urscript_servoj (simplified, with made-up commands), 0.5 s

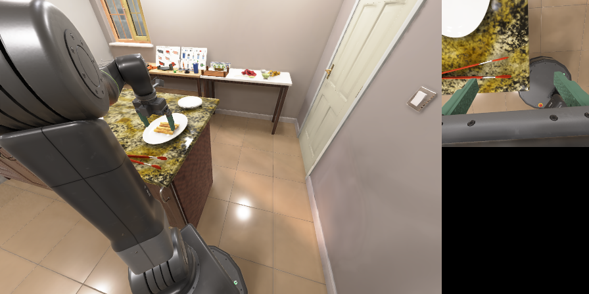R joints 18 15 81 -4 79 38, 453 -211 296, 6 -9 -99, -82 -57 0, 110. Torso joints 435. Base. Head -42 42. Camera -107 -55 643, 55 -50 -67, -67 -74 0
servoj([0.3148, 0.2682, 1.4113, -0.0673, 1.3741, 0.6558])
rq_move(0)
set_torso([0.435])
set_base([0.000, 0.000, 0.0000])
set_head([-0.7311, 0.7328])

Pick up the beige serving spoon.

set_base([-0.035, -0.136, -0.0020])
